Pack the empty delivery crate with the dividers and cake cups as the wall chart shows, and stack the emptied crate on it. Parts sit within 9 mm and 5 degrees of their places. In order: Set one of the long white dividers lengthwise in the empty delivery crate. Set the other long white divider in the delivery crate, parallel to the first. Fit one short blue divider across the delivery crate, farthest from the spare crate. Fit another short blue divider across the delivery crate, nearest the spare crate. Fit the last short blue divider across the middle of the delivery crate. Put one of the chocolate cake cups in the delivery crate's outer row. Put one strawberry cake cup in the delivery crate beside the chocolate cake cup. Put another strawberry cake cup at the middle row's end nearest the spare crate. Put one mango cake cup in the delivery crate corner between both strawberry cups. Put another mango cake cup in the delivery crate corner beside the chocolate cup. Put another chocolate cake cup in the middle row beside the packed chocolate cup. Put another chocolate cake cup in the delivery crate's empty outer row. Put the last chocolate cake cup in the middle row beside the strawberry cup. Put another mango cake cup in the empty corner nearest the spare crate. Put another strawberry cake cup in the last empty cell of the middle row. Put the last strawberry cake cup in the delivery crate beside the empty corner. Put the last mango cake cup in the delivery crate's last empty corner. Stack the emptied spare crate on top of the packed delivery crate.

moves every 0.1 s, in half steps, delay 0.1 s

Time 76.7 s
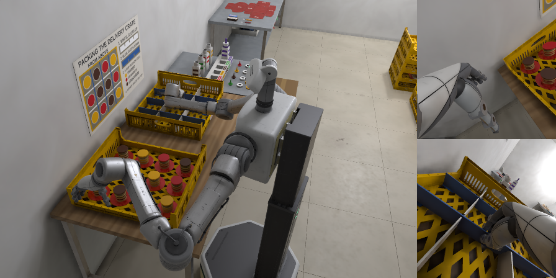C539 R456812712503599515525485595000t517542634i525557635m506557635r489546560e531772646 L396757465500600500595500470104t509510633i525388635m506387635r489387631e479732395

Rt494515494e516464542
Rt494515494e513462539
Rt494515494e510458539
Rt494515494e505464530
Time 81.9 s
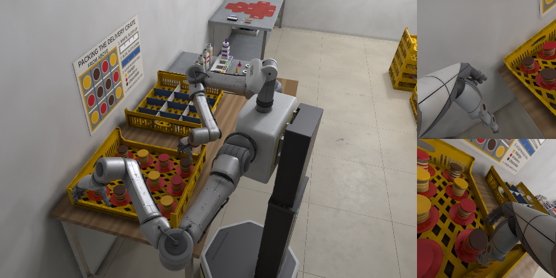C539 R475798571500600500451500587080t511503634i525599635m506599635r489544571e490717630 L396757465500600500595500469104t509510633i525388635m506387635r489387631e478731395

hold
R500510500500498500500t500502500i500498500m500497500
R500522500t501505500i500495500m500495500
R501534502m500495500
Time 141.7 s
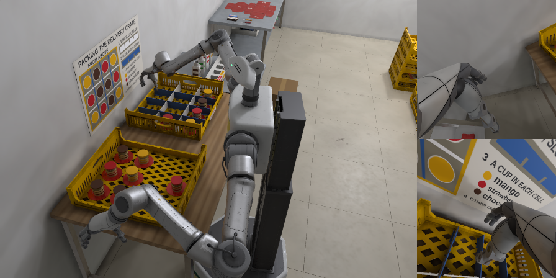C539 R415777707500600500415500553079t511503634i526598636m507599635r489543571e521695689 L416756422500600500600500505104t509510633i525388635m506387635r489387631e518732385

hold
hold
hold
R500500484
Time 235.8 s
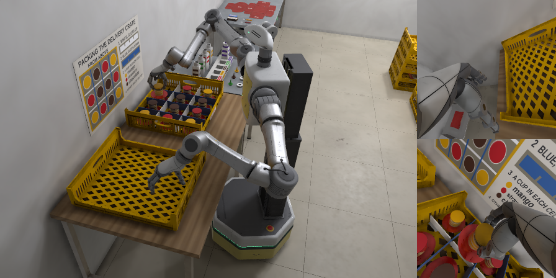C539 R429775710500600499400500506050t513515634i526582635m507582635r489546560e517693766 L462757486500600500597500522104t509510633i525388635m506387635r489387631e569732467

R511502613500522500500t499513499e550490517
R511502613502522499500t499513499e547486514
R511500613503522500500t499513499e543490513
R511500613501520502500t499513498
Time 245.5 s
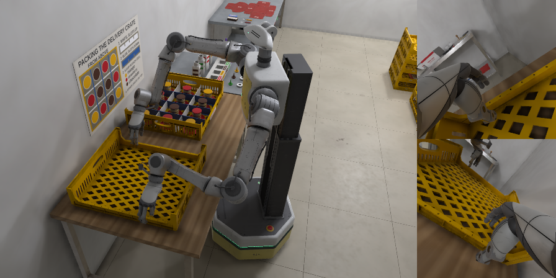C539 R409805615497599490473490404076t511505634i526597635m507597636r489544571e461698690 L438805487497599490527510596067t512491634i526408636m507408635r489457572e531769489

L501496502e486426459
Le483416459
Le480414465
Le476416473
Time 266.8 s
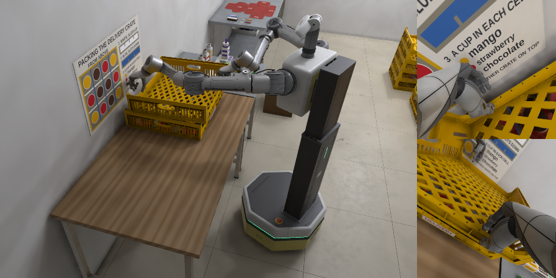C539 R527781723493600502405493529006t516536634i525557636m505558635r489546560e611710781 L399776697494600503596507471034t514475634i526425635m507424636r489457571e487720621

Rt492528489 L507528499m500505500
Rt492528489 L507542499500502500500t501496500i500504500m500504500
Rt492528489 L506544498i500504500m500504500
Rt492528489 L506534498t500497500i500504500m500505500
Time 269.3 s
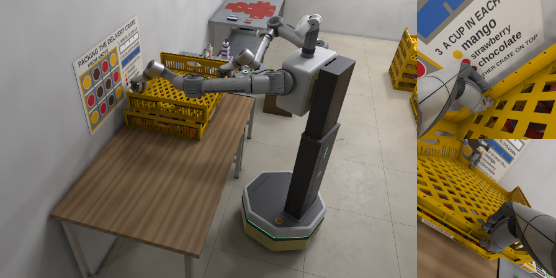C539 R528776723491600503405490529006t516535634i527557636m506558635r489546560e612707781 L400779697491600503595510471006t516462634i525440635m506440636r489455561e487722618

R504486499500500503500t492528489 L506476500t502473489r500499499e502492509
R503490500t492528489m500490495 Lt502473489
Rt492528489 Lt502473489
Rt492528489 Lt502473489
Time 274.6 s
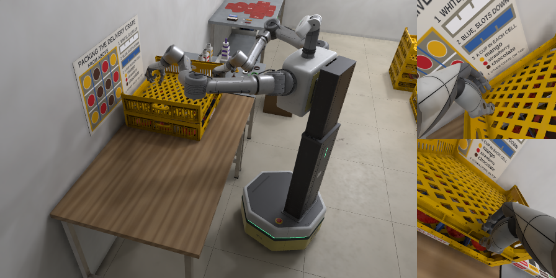C539 R519782725493600503406493533006t516535634i526557636m508558635r489546560e607711778 L429753683492600502596508472034t514475634i526425635m507424635r489457571e489705589

R506506500t492528489
R506506500t492528489m499490495
R504506499t492528489e496504498
R506504498t492528489e496502498
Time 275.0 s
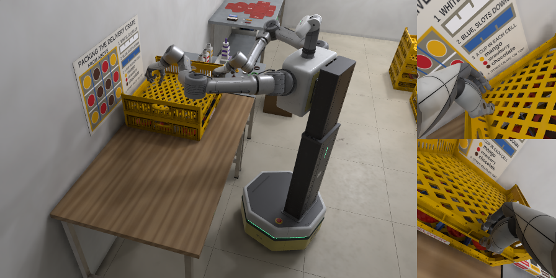C539 R519784725493600503406493533006t516535634i528557636m507558635r489546560e607713778 L429753682492600502596508472034t514475634i526425635m507424635r489457571e489705589

R504500499t492528489e499504498 Le498506507
Rt492528489e500502500 Le498496510
Rt492528489
Rt493528489
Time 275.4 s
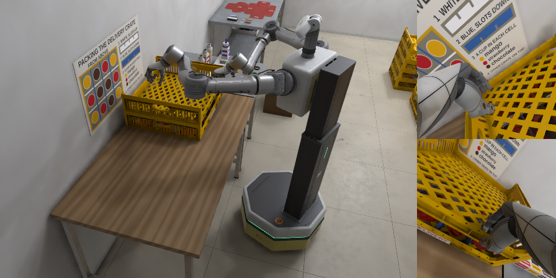C539 R519785725493600503406492533006t516535634i528556636m507558635r489546560e607713778 L429753683492600502596508472034t514475634i526425635m507424635r489457571e489704589

R504498499t496521493i496490496m500492496
R504500499t498507498i498497499m500497499
Rt500499500i500501500m499500500
Rm499501500
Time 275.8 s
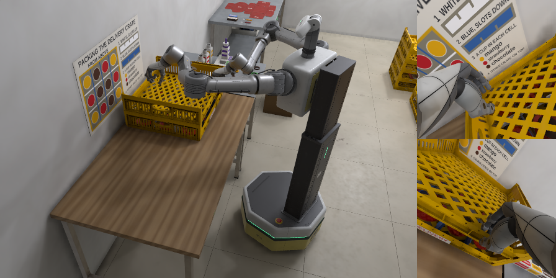C539 R519786725493600503406492533007t516534634i527557636m507558635r489546560e607714778 L429753683492600502596508472034t514475634i526425635m507424635r489457571e489704589

Ri501501500
Rt500500499m500501500
Rt500498499i500503499m500503499
Rt499494500i499509499m500509499r500499503
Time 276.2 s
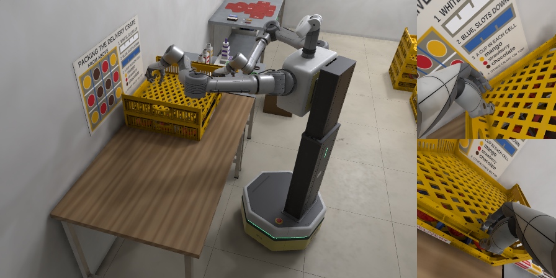C539 R519786725493600503406493533011t516533634i528559636m507561636r489546560e607713778 L429753682492600502596508472034t514475634i526425635m507424635r489457571e489704589

Rt499492500i500513499m500511499r500498506
Rt498491500i499514500m500512500r500497507
R503496500t498491500i498513500m500511500r500498507
R503484500t498490500i498511500m500511500r500499505
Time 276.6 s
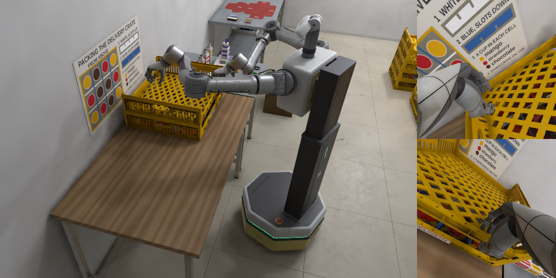C539 R519785725493600503406493533036t514523634i527575635m507575635r489543568e607713778 L429753682492600502596508472034t514475634i526425635m507424635r489457571e489704589

R503468500t498489500i499511500m500511500
R504444499t498490500i499510500m500511500e502458499
R507422499t499494500r500500501e506438500
R517406498t500498500e514430504
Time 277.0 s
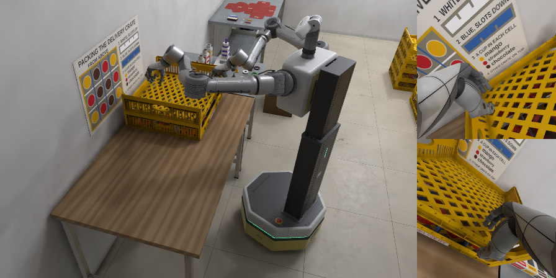C539 R520775725493600502406492533060t512511634i525587635m507588635r489543571e608705778 L429754682492600502596508472034t514475634i526425635m507424635r489457571e489705589

R530400495t500501500e522424504
R542412493t500502500
R546426492
R540446491
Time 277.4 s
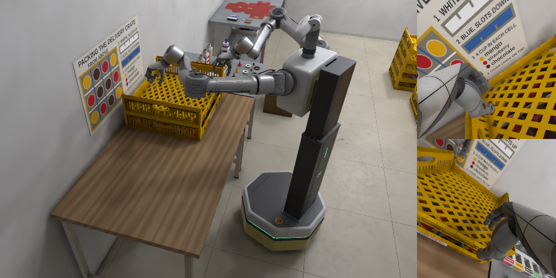C539 R527756723492600503406492533060t512512634i525588635m507589635r489543571e614691780 L429753682492600502596508472034t514475634i526425635m507424635r489457571e489704589

R530468492
R517484498
R507494499500500500500
R503498500
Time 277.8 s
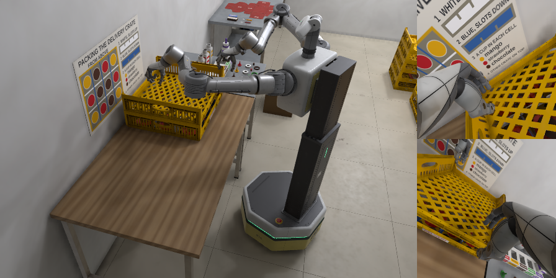C539 R531752722493600502406492533060t512513634i525588635m507589635r489543571e616688780 L429753682492600502596508472034t514475634i526425635m507424635r489457571e489704589

hold
hold
hold
hold
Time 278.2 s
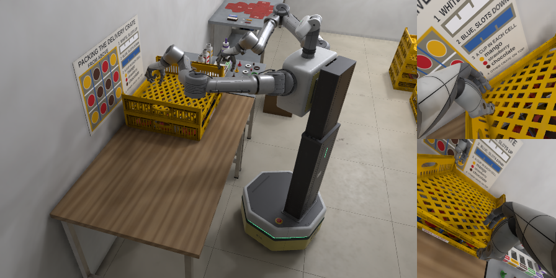C539 R531752722493600503406492533060t512513634i525588635m507589635r489543571e616688780 L429753682492600502596508472034t514475634i526425635m507424635r489457571e489704589

hold
hold
hold
hold
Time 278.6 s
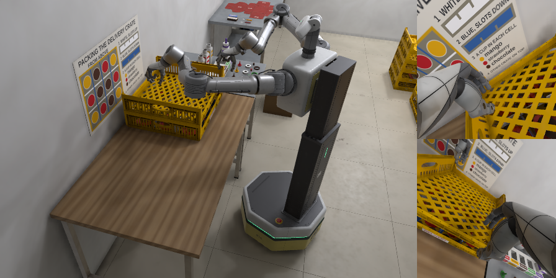C539 R531752723493600503406492533060t512513634i525588635m507589635r489543571e616688780 L429753682492600502596508472034t514475634i526425635m507424635r489457571e489704589

done
